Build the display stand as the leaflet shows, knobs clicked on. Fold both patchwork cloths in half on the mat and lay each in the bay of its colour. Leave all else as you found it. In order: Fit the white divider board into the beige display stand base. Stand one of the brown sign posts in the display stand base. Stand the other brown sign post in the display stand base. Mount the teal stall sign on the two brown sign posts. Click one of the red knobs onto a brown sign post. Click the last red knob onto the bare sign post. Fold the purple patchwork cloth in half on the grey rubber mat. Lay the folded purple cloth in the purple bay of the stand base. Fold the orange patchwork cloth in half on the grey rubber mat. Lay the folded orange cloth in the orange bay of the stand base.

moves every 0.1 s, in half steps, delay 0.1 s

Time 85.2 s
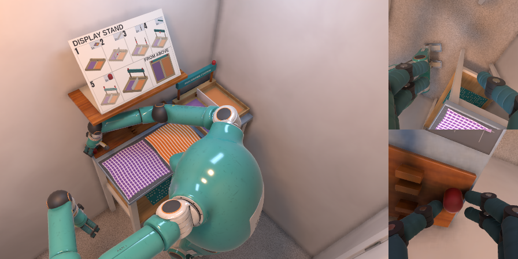C551 R392810462474596512456500410023t500481645i512522647m488519646e479749477 L416780351515599499411514543060t500539646i512462646m488462646e442710286

Rt500504500m500496500
hold
Rm500496500
Rt500509496i500491497m500494497
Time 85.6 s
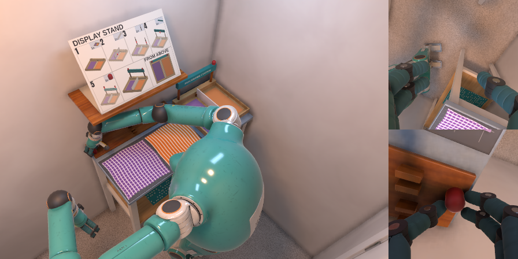C551 R392810462474596512456500410018t500484645i512522647m488516646e479749477 L416780351515599499411514543060t500539646i512462646m488462646e442710286

Rt500513494i500486496m500491496
Rt500508497i500489497m500495498
R502498501t500506498i500487496m500497499
R502484501i500486496m500499500
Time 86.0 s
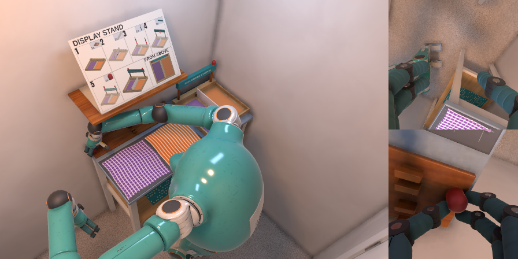C551 R392810462474596512456500410010t500489643i512522647m488509643e479749477 L416780351515599499411514543060t500539646i512462646m488462646e442710286

R499468502
R497460501t500505498i500488496
R504464501t500502500i500496499m500500501
R528478510495498507500t500491504i500504503m500506503e529502557
